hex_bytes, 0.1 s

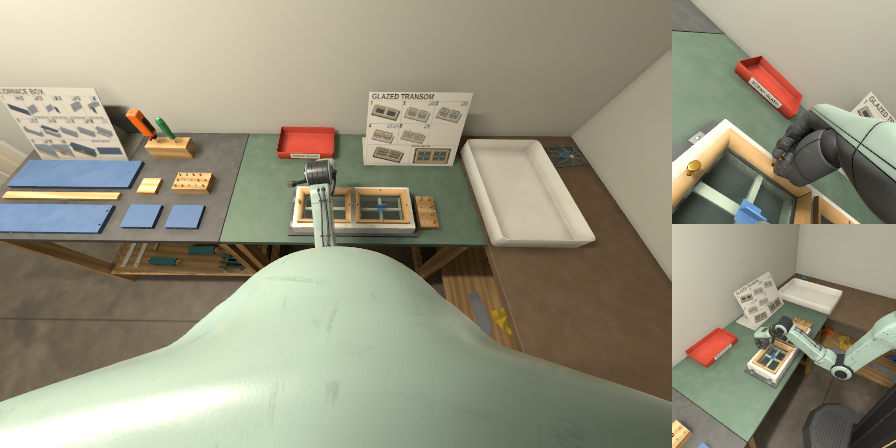R -44 711 555, 9 99 5, 0 -5 100, 1, tips 19 45 148, 31 65 151, 8 65 150, -13 51 69. Base. Head 0 62. Camera 814, 0 88 47, 100 0 0

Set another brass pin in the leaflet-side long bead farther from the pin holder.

8037F9819800800800FFB800800800800800800800800800800800800800800800800800
